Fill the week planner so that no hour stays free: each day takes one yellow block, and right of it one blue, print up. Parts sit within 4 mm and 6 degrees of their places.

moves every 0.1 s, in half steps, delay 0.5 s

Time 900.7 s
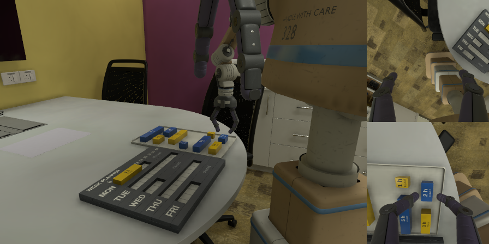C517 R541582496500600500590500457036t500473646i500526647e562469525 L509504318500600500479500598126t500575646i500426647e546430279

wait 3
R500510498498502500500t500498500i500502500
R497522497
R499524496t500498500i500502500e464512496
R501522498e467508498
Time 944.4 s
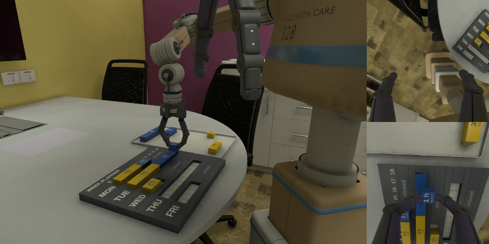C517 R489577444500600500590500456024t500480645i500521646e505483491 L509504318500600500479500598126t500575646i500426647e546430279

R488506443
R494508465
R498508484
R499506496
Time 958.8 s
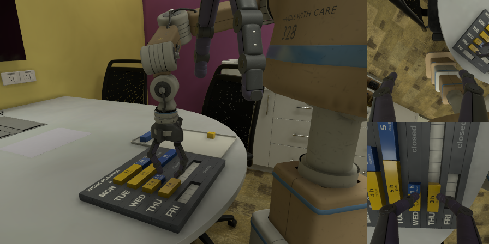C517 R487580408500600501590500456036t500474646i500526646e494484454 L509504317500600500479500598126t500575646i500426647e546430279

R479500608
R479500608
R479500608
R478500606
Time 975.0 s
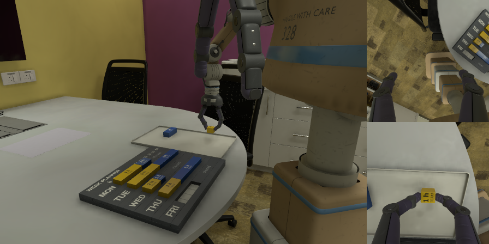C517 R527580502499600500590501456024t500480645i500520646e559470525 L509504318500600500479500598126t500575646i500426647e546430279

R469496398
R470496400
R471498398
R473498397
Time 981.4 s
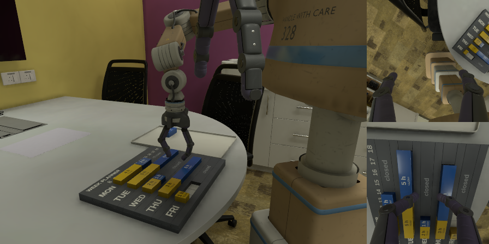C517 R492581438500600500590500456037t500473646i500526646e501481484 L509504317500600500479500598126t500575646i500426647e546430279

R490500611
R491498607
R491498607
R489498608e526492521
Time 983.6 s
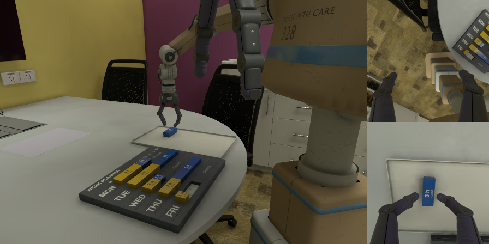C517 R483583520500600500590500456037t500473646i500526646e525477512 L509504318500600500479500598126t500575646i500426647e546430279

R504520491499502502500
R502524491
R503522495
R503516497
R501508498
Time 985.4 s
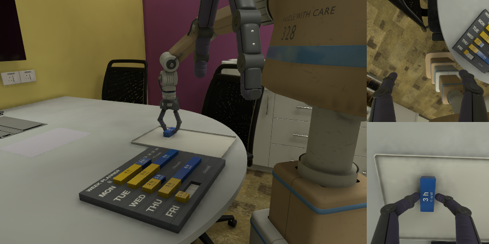C517 R483590518499600500590500456028t500477646i500522647e523480510 L509504318500600500479500598126t500575646i500426647e546430279

R504488499i500476490
R504476499t500516494i500475490
R503460489
R507446476i500476490
R511448450
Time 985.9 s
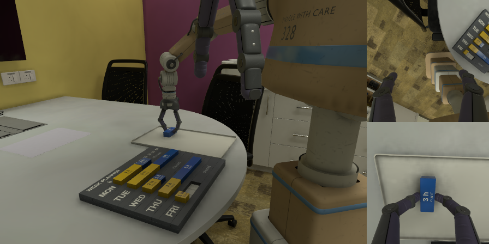C517 R483589518499600500590500456025t500478646i500520646e523480510 L509504318500600500479500598126t500575646i500426647e546430279

R516462420
R518476397
R521490390
R522496388500500498500
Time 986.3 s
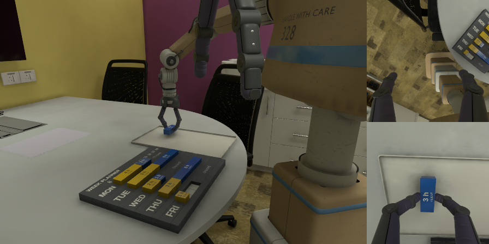C517 R483585518499600500590501456024t500479645i500519646e525478512 L509504318500600500479500598126t500575646i500426647e546430279

R521498390
R521498392
R521496390
R521496390e442508446
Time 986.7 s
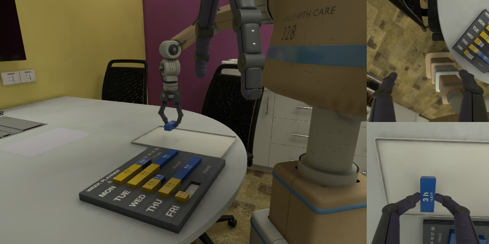C517 R486577499499600500590501456024t500479645i500519646e527474514 L509504318500600500479500598126t500575646i500426647e546430279

R521498390e437504437
R521496390e440510428
R521496390
R521498390
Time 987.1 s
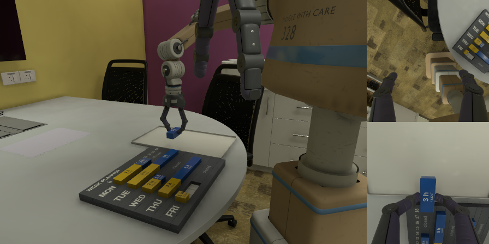C517 R490577475500600500590501456024t500479645i500519646e518476507 L509504318500600500479500598126t500575646i500426647e546430279

R521496390
R521496392500498500500
R520498388
R521498392e474508391
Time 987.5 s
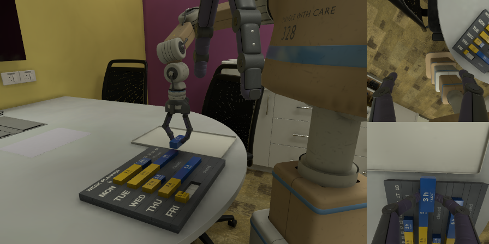C517 R494577454500600500590501456024t500479645i500519646e508477496 L509504318500600500479500598126t500575646i500426647e546430279

R521496392
R518498403
R515502418
R511506444
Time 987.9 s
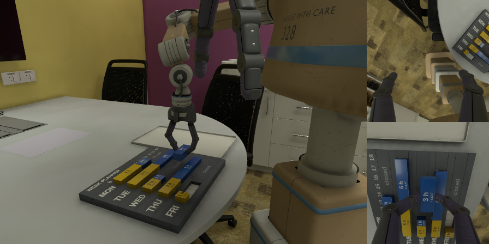C517 R498577427500600500590500457024t500479645i500519646e496482470 L509504318500600500479500598126t500575646i500426647e546430279

R508510465
R505510485
R503506495
R502502500
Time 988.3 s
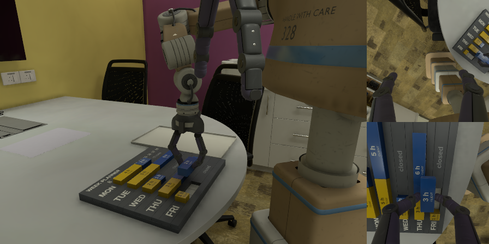C517 R502578405500600501590500457024t500479645i500519646e494484449 L509504317500600500479500598126t500575646i500426647e546430279

hold
hold
hold
hold
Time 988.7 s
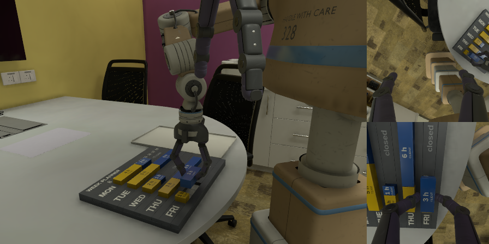C517 R503580398500600500590500456024t500479645i500519646e495486444 L509504317500600500479500598126t500575646i500426647e546430279

hold
R501498506
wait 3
R501504498500502500500
R501510496
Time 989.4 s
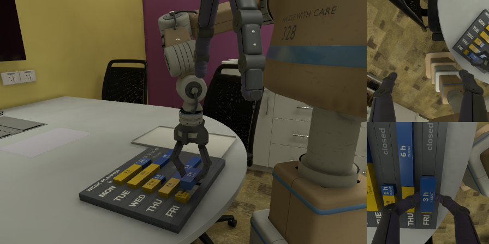C517 R503580398500600500590500457024t500479645i500519646e495487444 L509504317500600500479500598126t500575646i500426647e546430279

R501512496500502500500
R499510496
R501508496
R502506500
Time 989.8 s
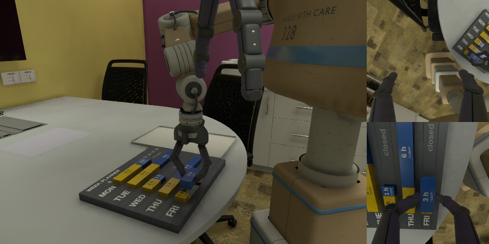C517 R503581398500600500590500456024t500479645i500519646e495487444 L509504317500600500479500598126t500575646i500426647e546430279

R502506501
R500506502
R500506502
R502508501
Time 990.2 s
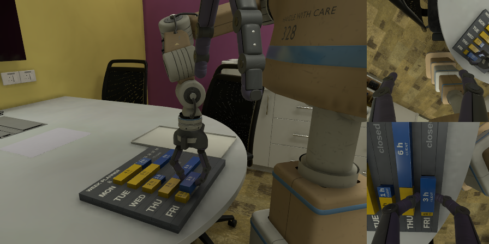C517 R503584397500600500589500455024t500479645i500519646e496489443 L509504317500600500479500598126t500575646i500426647e546430279

R502504501
hold
hold
R502500501t500509497i500488496
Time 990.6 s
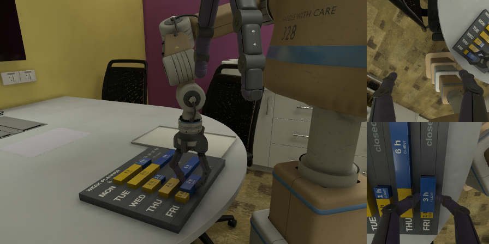C517 R503586397500600500589500455024t500479645i500519646e496490443 L509504317500600500479500598126t500575646i500426647e546430279

R502502501t500501500i500499500
Rt500498500i500502500
Rt500496500i500504500
R504490499
R504480499
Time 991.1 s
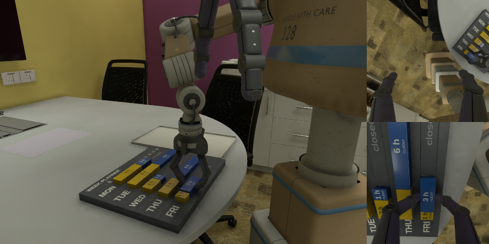C517 R503587397500600500589500455024t500479645i500520646e496491443 L509504317500600500479500598126t500575646i500426647e546430279

R504462501t500499500i500502500
R502448501t500499500i500502500
R500446502e490454500
R502456501e491450496
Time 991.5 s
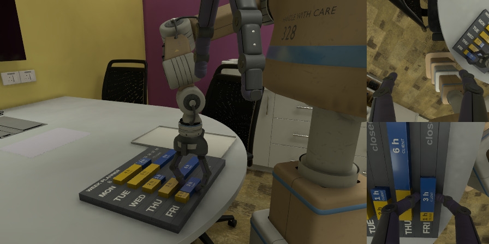C517 R503587397500600500589500455031t500476646i500523646e496491443 L509504317500600500479500598126t500575646i500426647e546430279

R502474501t500499500e496468491
hold
hold
hold
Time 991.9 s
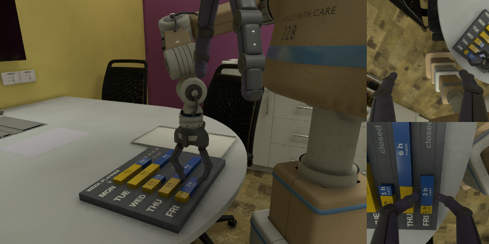C517 R504580397500600500589500455034t500474646i500525646e495487443 L509504317500600500479500598126t500575646i500426647e546430279

R502480501t500488500i500513500
R501460506t500476500i500525500
R502444524t500466500i500535500e493448522
R505440546t500463500i500533501e493440541
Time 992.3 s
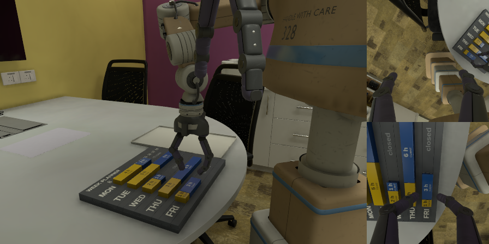C517 R503575397500600500589500455036t500473646i500526646e494480442 L509504317500600500479500598126t500575646i500426647e546430279

R505452573t500476500i500527499e496454571 Le497502503
R504470594i500515499e500474593
R504480604t500497499e510486602
R504486604e517488607
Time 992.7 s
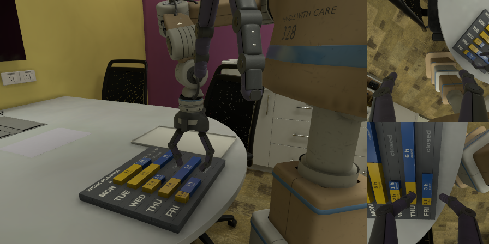C517 R503571397500600500589500455058t500462646i500536647e494477444 L509504317500600500479500598126t500575646i500426647e546430279

R505488606t500499500e528490608
R505488606e539490610
R506488603
R507488605
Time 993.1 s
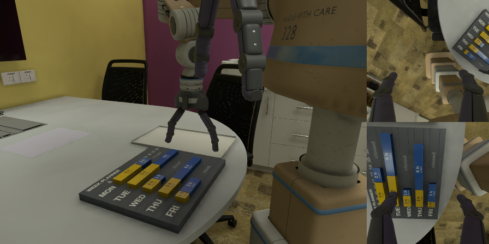C517 R504561412499600500589500455126t500427646i500572647e493467458 L509504317500600500479500598126t500575646i500426647e546430279

R505488606
R504486604
R504486604
R503488600502500500500
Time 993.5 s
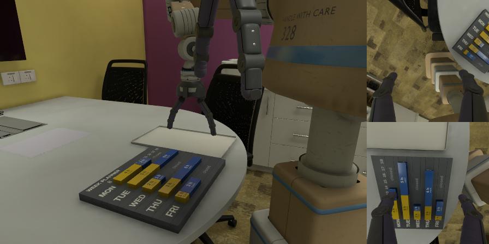C517 R505558438500600499589500455126t500425646i500574647e502465488 L509504317500600500479500598126t500575646i500426647e546430279

R506490585
R506490568
R503492547
R501494529
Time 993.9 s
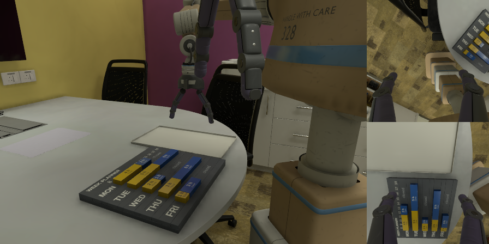C517 R505556461500600499589500455126t500425646i500574647e521466510 L509504318500600500479500598126t500575646i500426647e546430279

R502496516
R504496507
R502496501
hold
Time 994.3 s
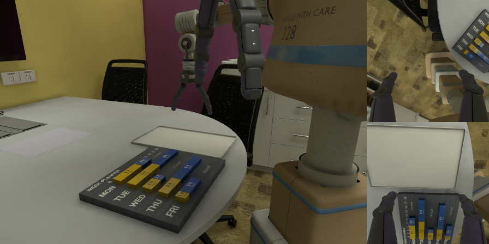C517 R506554478500600499589499455126t500425646i500574647e536469519 L509504318500600500479500598126t500575646i500426647e546430279

hold
hold
hold
hold
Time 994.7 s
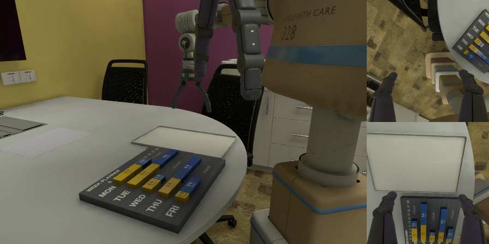C517 R506554482500600500590500455126t500425646i500574647e538469520 L509504318500600500479500598126t500575646i500426647e546430279

R503496497
hold
hold
hold
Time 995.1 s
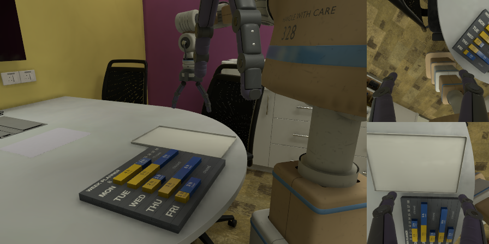C517 R506554482500600500589500455126t500425646i500574647e538469520 L509504318500600500479500598126t500575646i500426647e546430279

hold
hold
hold
hold
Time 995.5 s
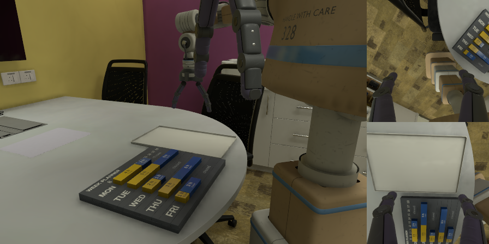C517 R506554482500600500589500455126t500425646i500574647e538469519 L509504318500600500479500598126t500575646i500426647e546430279

done
